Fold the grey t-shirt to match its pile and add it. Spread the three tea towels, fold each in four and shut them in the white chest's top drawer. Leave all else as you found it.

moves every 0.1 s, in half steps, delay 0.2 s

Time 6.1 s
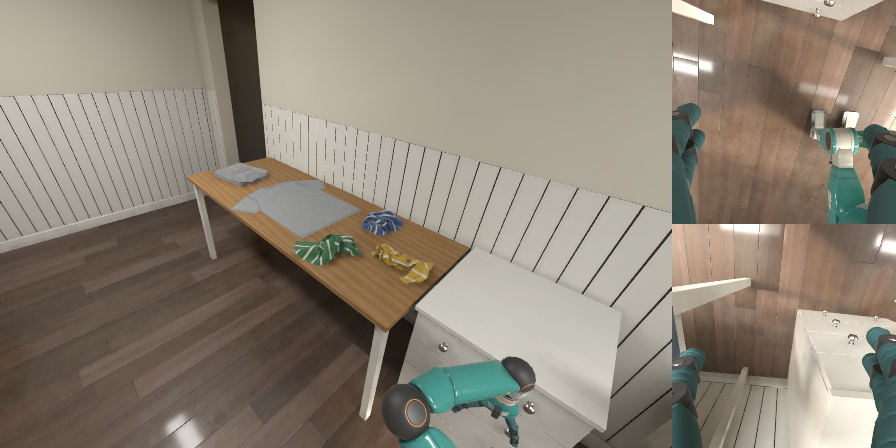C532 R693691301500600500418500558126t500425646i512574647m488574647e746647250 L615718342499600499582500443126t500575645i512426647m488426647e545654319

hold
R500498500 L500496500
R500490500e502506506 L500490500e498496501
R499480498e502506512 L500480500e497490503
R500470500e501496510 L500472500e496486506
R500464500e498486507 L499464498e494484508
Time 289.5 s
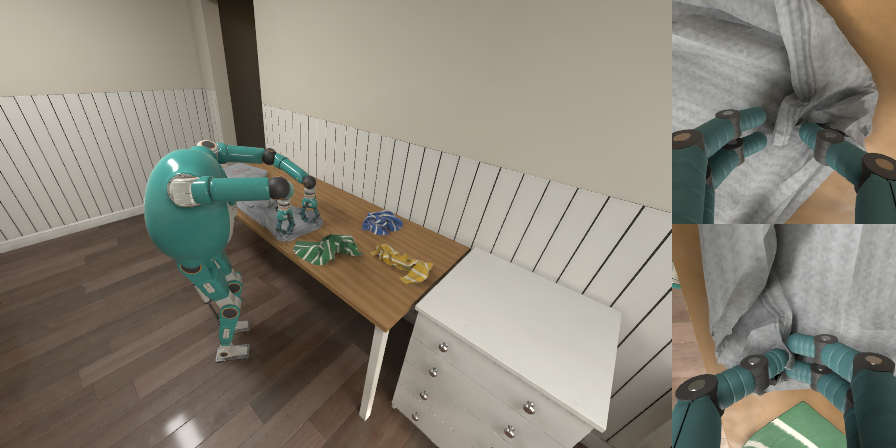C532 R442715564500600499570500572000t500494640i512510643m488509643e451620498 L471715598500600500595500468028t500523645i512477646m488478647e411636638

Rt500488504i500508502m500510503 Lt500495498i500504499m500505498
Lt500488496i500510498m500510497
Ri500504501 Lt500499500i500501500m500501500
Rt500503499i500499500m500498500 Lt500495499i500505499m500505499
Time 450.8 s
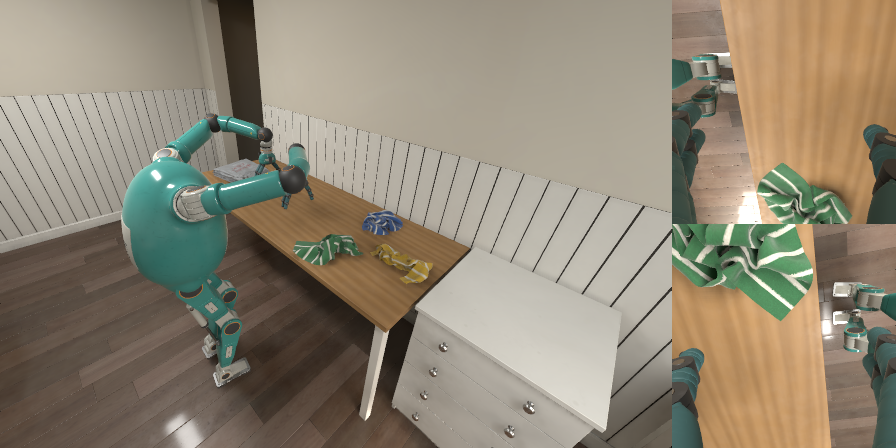C532 R466656542500600501423501437126t500425646i512574647m488574646e473597466 L419656600499600500578500563126t500575645i512426646m488426647e347590621

B509473507
B509474507
B509476506
B508477506
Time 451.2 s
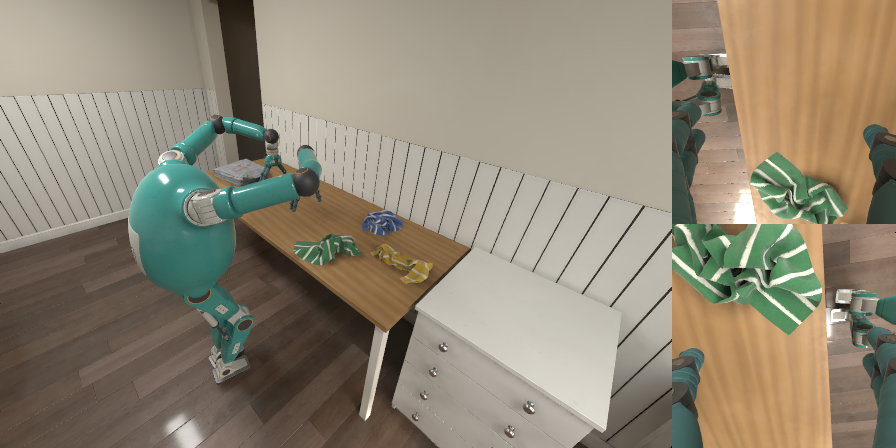C532 R476656538500600501424501435126t500425646i512574647m488574646e484597462 L427656595499600500576500565126t500575645i512426646m488426647e355590614

R499500502 B508478506
B507478506
B507479505
B507480505
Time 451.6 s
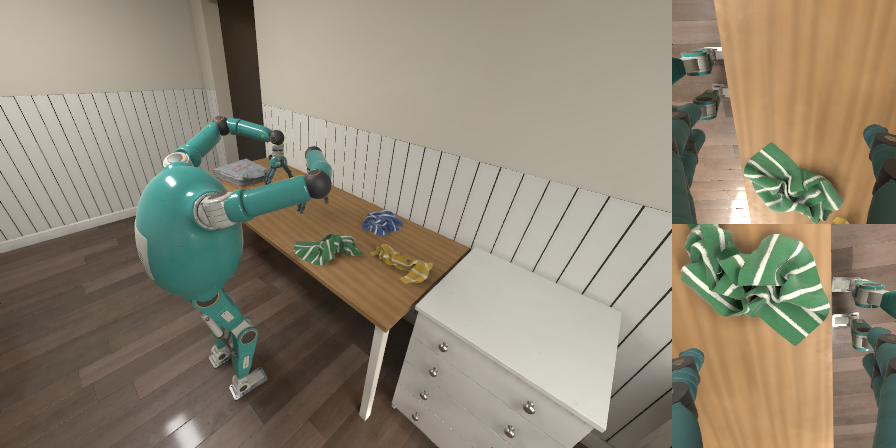C532 R483656535500600501425501434126t500425646i512574647m488574646e491597460 L433656592499600500575500566126t500575645i512426646m488426647e361590611

B506482505
B506483505
B506484504
B505485504
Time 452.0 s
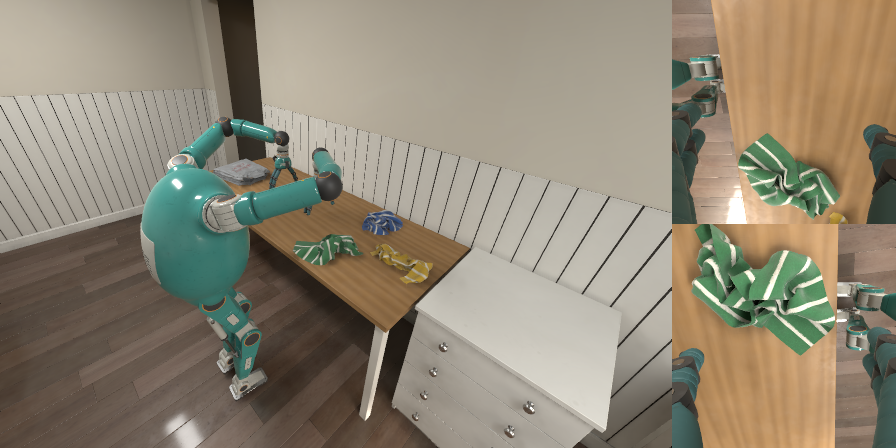C532 R491656532500600501426501433126t500425646i512574647m488574646e502597457 L440656588499600500574500567126t500575645i512426646m488426647e368590605

B504486503
B504487503
B504488503
B504489503
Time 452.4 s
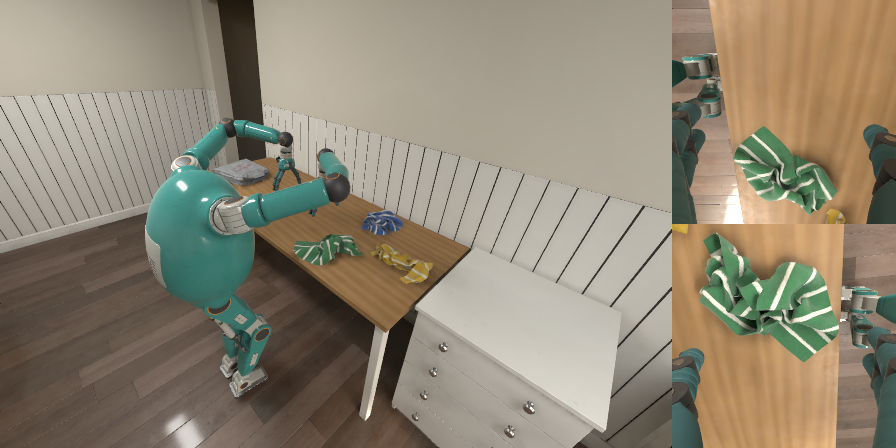C532 R496656530500600501427501432126t500425646i512574647m488574646e508597455 L445656585499600500573500568126t500575645i512426646m488426647e373590602

B503491503
B503492502
B503493502
B502494501
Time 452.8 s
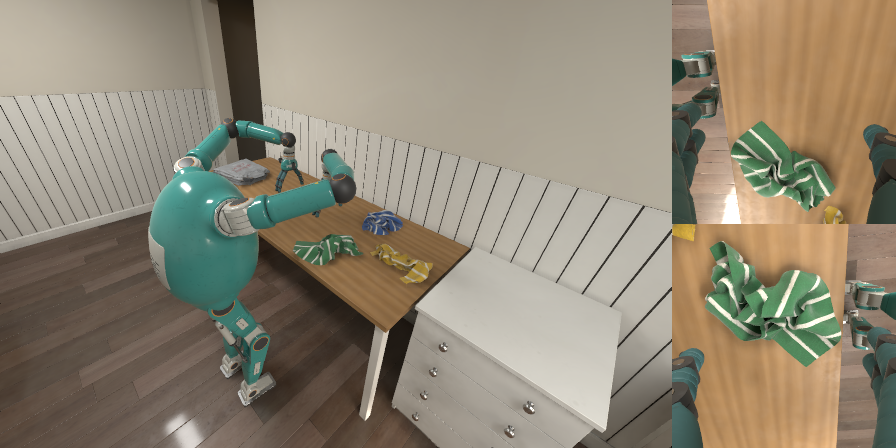C532 R500656529500600501427501431126t500425646i512574647m488574646e512597454 L448656584499600500573500569126t500575645i512426646m488426647e375590599

B501496501
L500500500 B501497501
B501498501
hold
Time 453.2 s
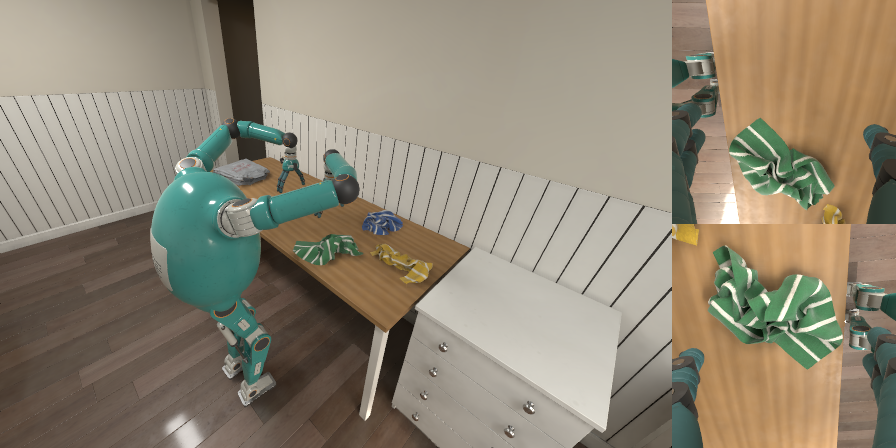C532 R501656528500600501428501431126t500425646i512574647m488574646e514597454 L450656583499600500572500569126t500575645i512426646m488426647e377590598

hold
hold
hold
E487489
E464471
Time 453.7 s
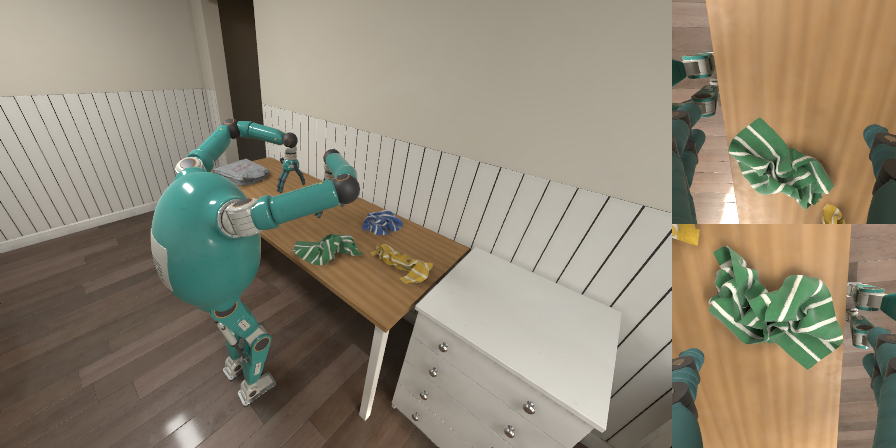C532 R501656528500600501428501431126t500425646i512574647m488574646e514597454 L450656583499600500572500569126t500575645i512426646m488426647e377590598

E443455
E441453
E459467
hold
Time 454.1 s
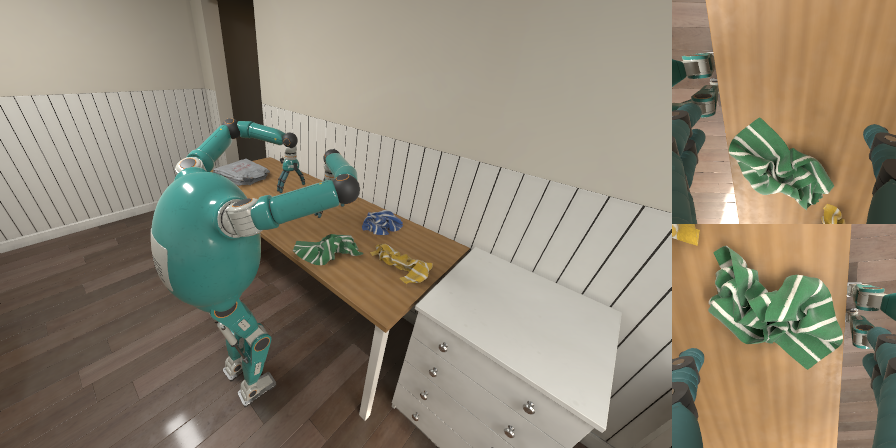C532 R501656528500600501428501431126t500425646i512574647m488574646e514597454 L450656583499600500572500569126t500575645i512426646m488426647e377590598

hold
hold
hold
hold
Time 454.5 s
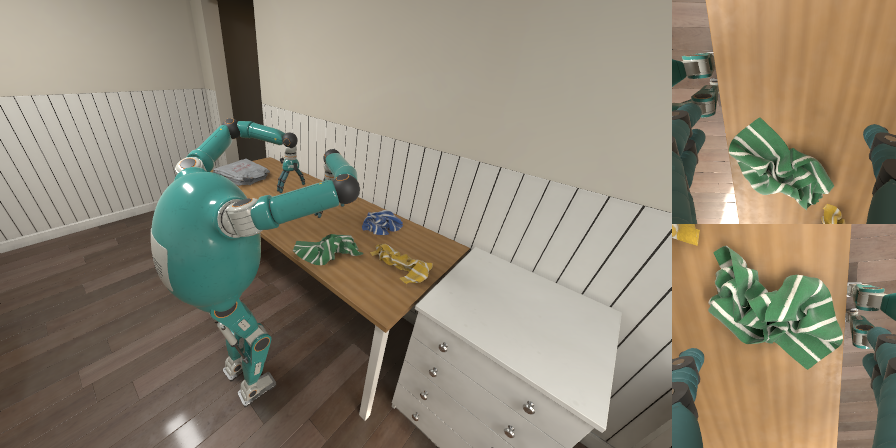C532 R501656528500600501428501431126t500425646i512574647m488574646e514597454 L450656583499600500572500569126t500575645i512426646m488426647e377590598

hold
L502504497500492500500t500499500i500501500
L504510493500482500500t500494502i500504501m500504501
L508514491500476500500t500496500i500503500m500503500
L510518487500470500500t500495500i500505500m500508500
L511524481500464500500m500505499
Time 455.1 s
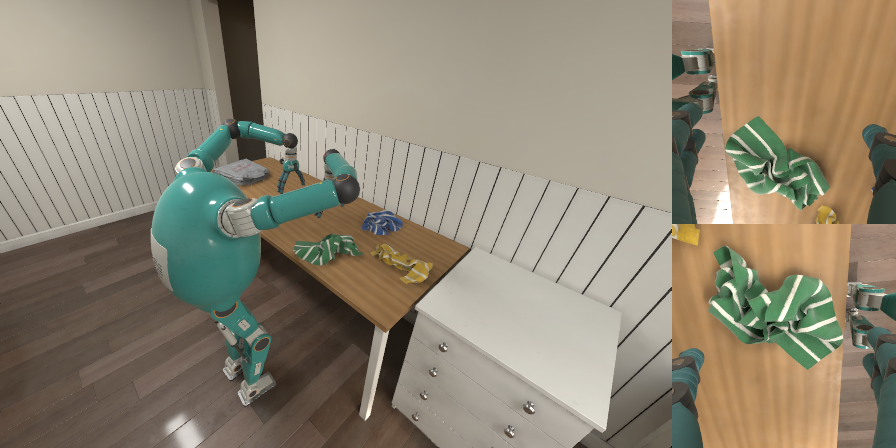C532 R501656528500600501428501431126t500425646i512574647m488574646e514597454 L450657582499600500566500575126t500572646i512429647m488428647e378591598

L512530479500462500500t500493500i500507500m500506500
L512534479500462500500t500491500i500507500m500502500
L511538476500462500500t500496501i500504501m500504501
L510540474498462499500t500502500i500501500m500502500
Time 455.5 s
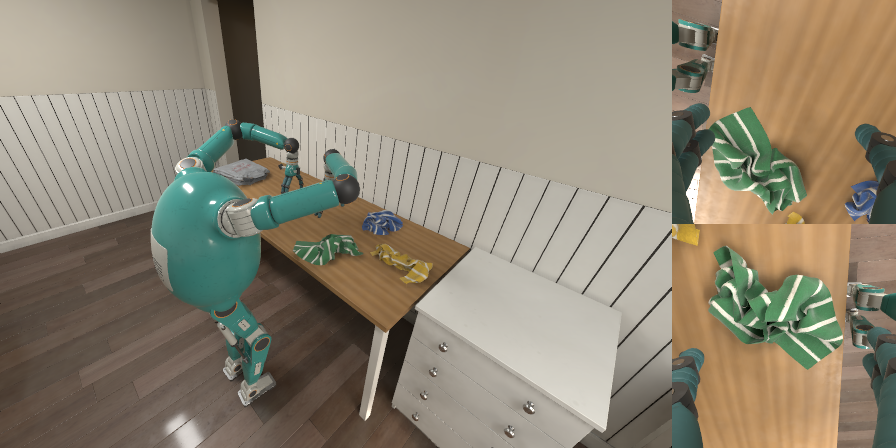C532 R501656528500600501428501431126t500425646i512574647m488574646e514597454 L453662578499600500547500588115t500567646i512434647m488435647e381591597

L511542472498462499500t500495499i500509499m500510499
L513544473500462500500t500491499m500510499
L514546471500460500500t500490499i500510499m500510499
L512548470500460500500t500493500i500511500m500512500
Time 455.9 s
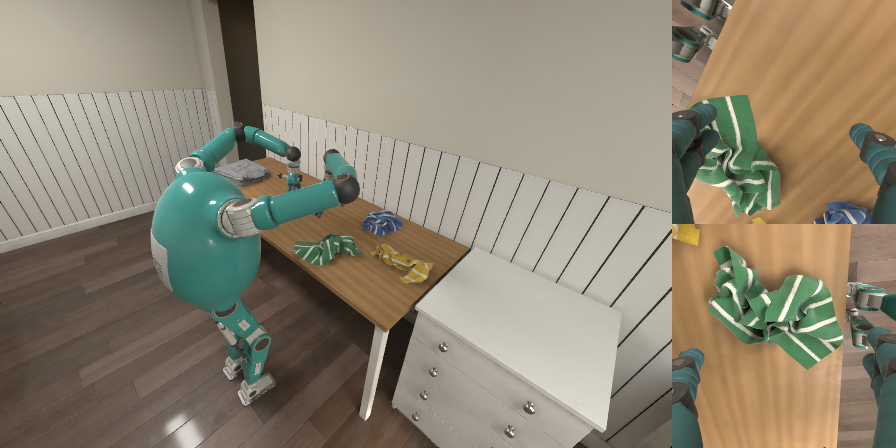C532 R501656528500600501428501431126t500425646i512574647m488574646e514597454 L455672572500600500517500599100t500560646i512443647m488443647e388595596

L512548470500462500500t500494500m500513500
L511550467500462500500t500494500i500511500m500511500
L514552467498462499500t500493500i500508500m500507500e534514485
L514554467498462499500t500492500i500505500m500505500
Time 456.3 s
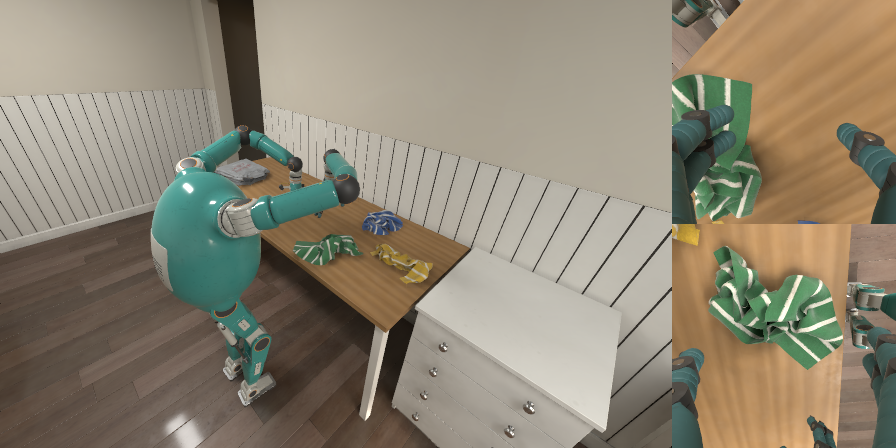C532 R501656528500600501428501431126t500425646i512574647m488574646e514597454 L458681567499600500491500600080t500552646i512454647m488455646e393597594

L513556464500462500500t500491500i500508500m500505500
L513564461500462500500t500491500i500505500m500505500
L514570459500462500500t500488500i500508500m500508500
L513568461500466500500t500488500i500505500m500505500
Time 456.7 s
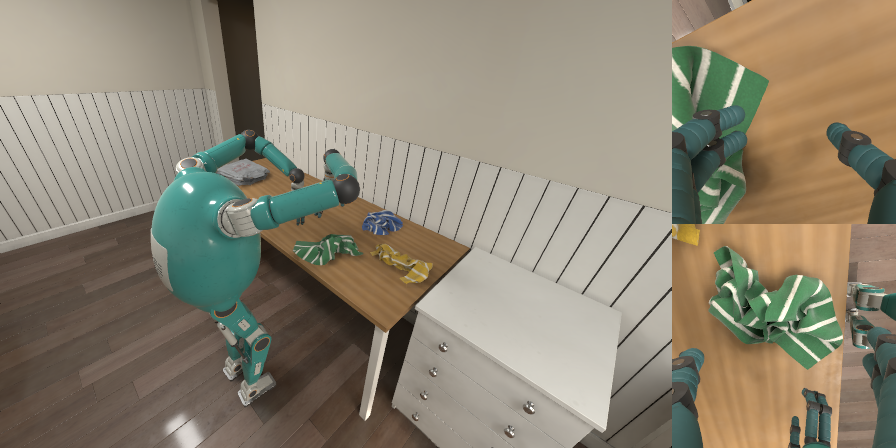C532 R501656528500600501428501431126t500425646i512574647m488574646e514597454 L461694558500600500460500592061t500541646i512464647m488463646e403603589

L511560465500470500500t500493500i500505500m500505500
L508548473500478500500t500495500i500505500m500505500
L506534481501484498500t500497500i500505500m500505500
L501518489i500502500m500501500
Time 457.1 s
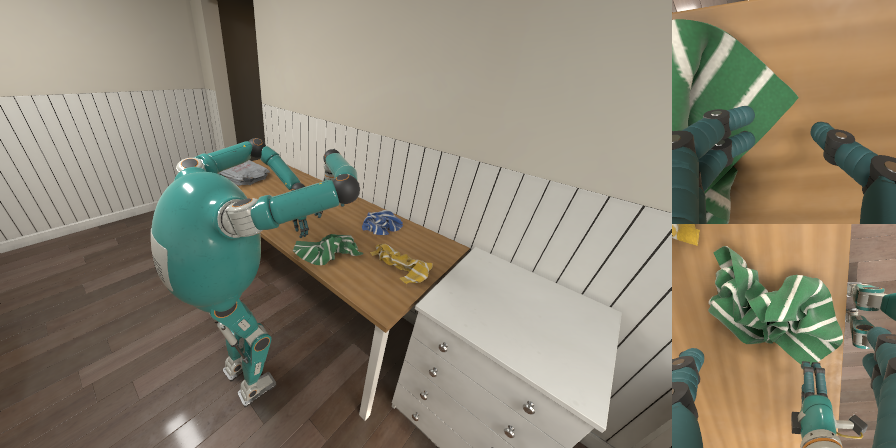C532 R501656528500600501428501431126t500425646i512574647m488574646e514597454 L463708550499600500439500579043t500530646i512470647m488469646e411611585

L502504497498496499500t500492498i500505499m500505499
Lt500499500i500502500m500502500
L500500500i500501500
hold
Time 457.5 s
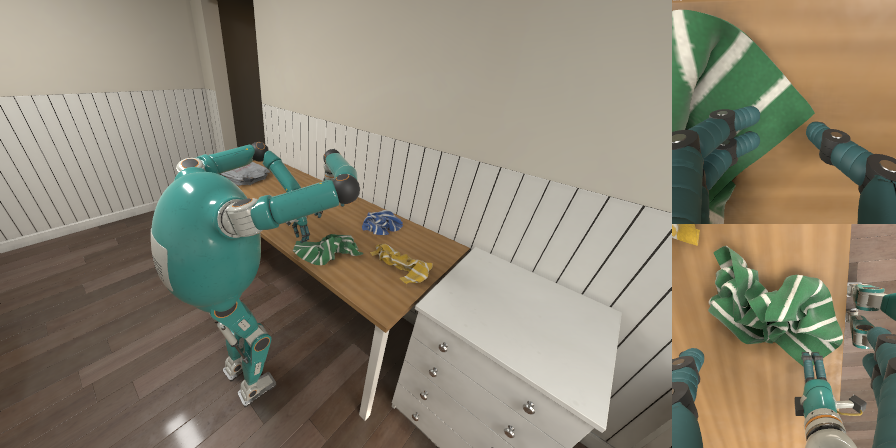C532 R501656528500600501428501431126t500425646i512574647m488574646e514597454 L464712548500600500434500575033t500524645i512474646m488474646e412613584

L498510499e506498494
L497518498e511494488
L497522496e513492484
L498520499e514490483
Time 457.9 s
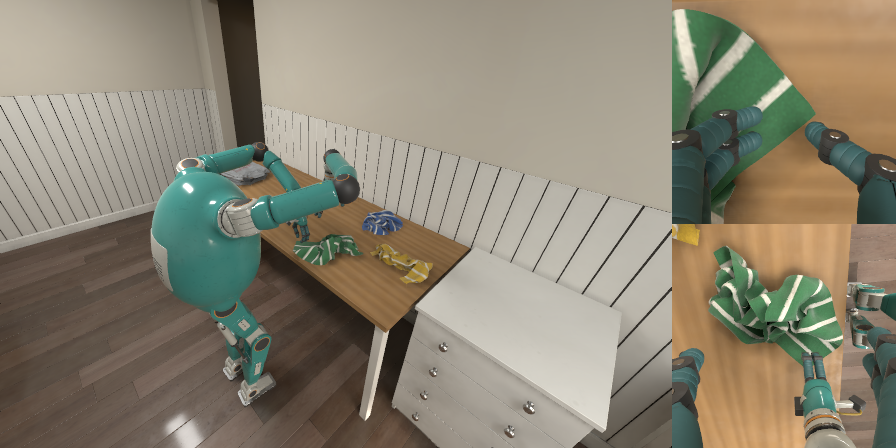C532 R501656528500600501428501431126t500425646i512574647m488574646e514597454 L464713548500600500434500575034t500526646i512475646m488475646e412613583

L498512499
hold
hold
hold
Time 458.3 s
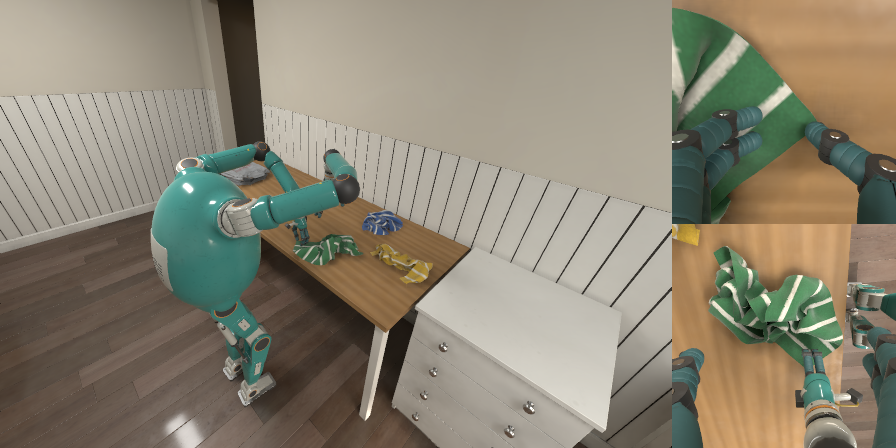C532 R501656528500600501428501431126t500425646i512574647m488574646e514597454 L463717547500600500434500575034t500526646i512475646m488475646e415611580

hold
L500504500
L500506500
L500508500
L500506500
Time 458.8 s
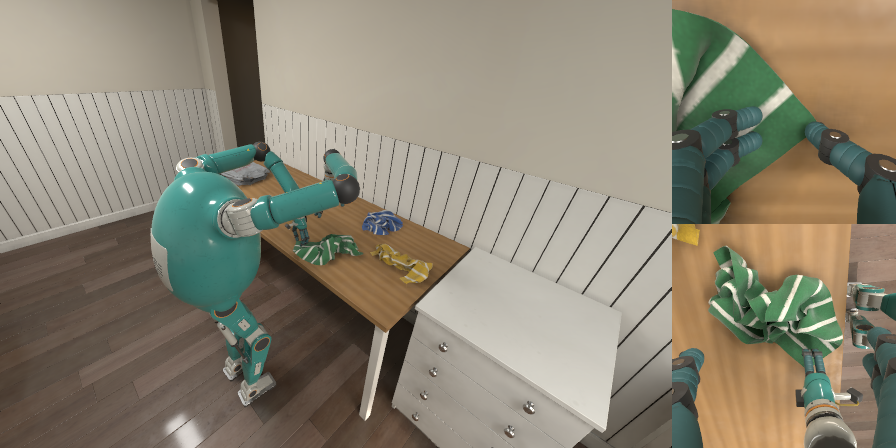C532 R501656528500600501428501431126t500425646i512574647m488574646e514597454 L463717547500600500434500575034t500526646i512475646m488475646e415611580

L500508500
Lt500501500
L500506500
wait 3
Lt500498500i500502500m500502500
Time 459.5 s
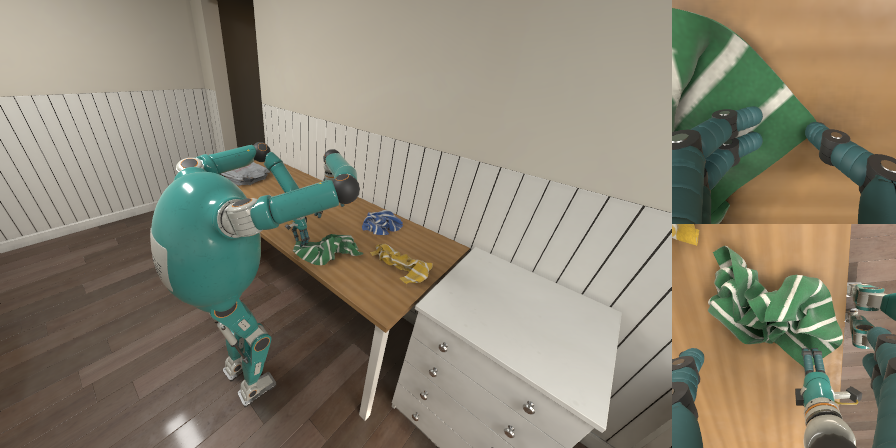C532 R501656528500600501428501431126t500425646i512574647m488574646e514598454 L463718547500600500434500575034t500526645i512475646m488475646e415612580

Lt500490497i500507498m500508498
Lt500483495i500513497m500513497
L500504500t500483494i500513496m500513496
Lt500487496i500512497m500512497
L500502500t500495499i500506499m500506499
L500504500t500514506i500490504m500490504
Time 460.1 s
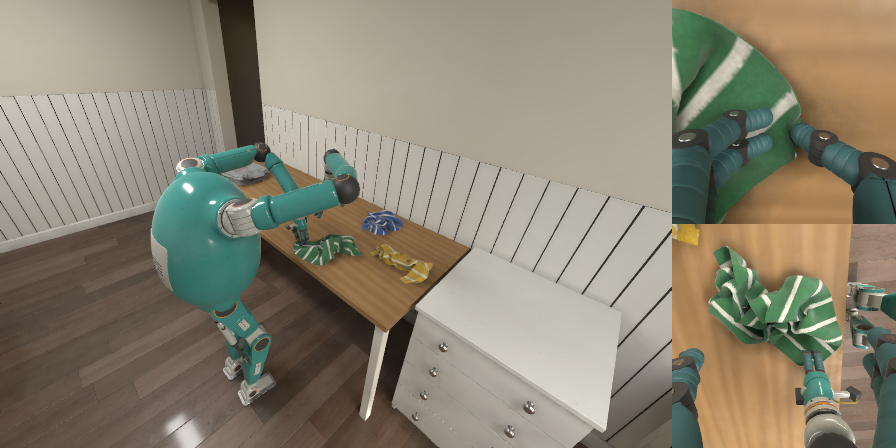C532 R501656528500600501428501431126t500425646i512574647m488574646e514597454 L463718547500600500434500575006t500510640i512487643m488487643e415612580

R500500500 L500500500
Li500488504m500488504
Lt500508502i500491502m500491502
Lt500506502i500493502m500493502
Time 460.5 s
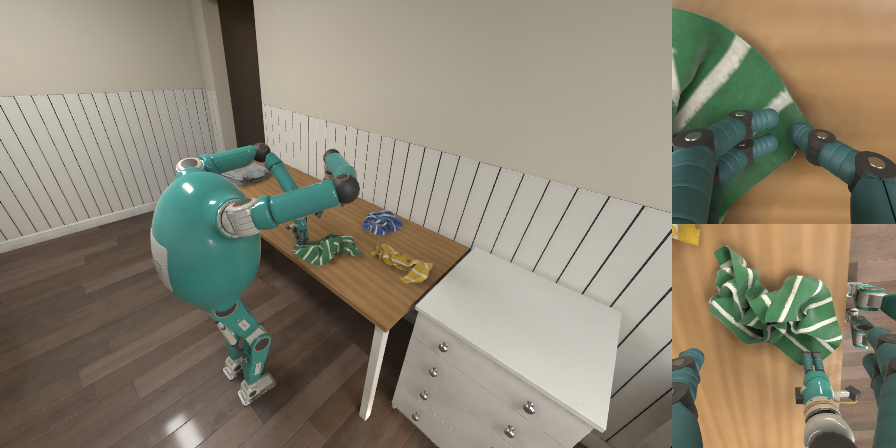C532 R501656528500600501428501431126t500425646i512574647m488574646e514597454 L463718547500600500434500575014t500516644i512485645m488485645e415612580

hold
Lt500504502
Lt500499500i500501500m500501500
Lt500493498i500505499m500505499
Lt500489496i500509497m500509497
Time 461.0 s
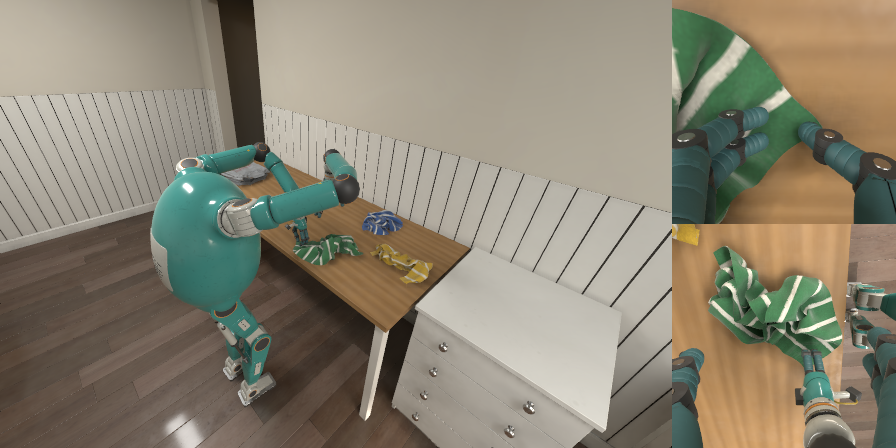C532 R501656528500600501428501431126t500425646i512574647m488574646e514597454 L463718547500600500434500575023t500520645i512480646m488480646e415612580

Lt500491497i500508498m500507498
Lt500491497i500508498m500508498
L500504500t500495499
L500504500t500499500i500502500m500502500
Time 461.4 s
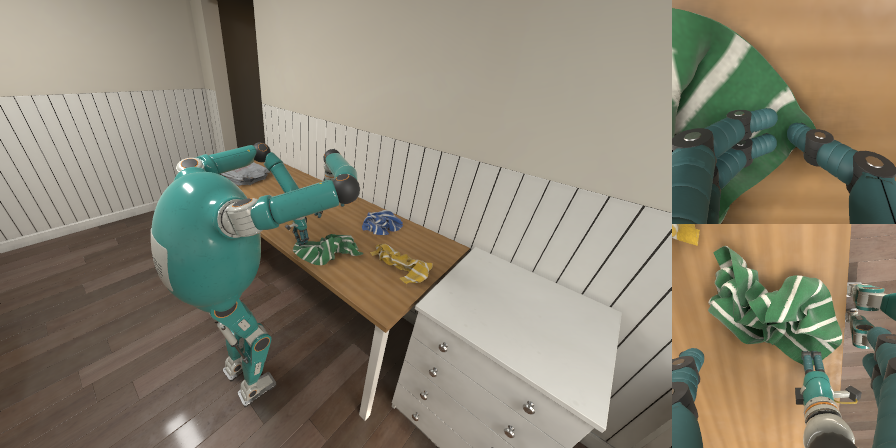C532 R501656528500600501428501431126t500425646i512574647m488574646e514597454 L463718547500600500434500575004t500510642i512488644m488488644e415612580

L500504500t500502502i500499501m500499501
L500506500t500504503i500498502m500498502
Lt500505502i500497502m500497502
Lt500504502
Lt500504502i500496502m500496502
Lt500504502
Lt500505503i500495503m500495503
